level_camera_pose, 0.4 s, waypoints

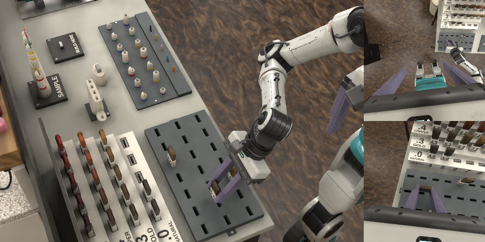R 100 1142 608, -46 86 -20, -40 0 92, 33. L 305 693 437, 0 100 0, -56 0 83, 128. Camera 1991, 1 81 59, 100 -1 0
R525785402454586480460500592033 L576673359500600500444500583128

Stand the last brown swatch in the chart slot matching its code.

R488780418454586480460500592000
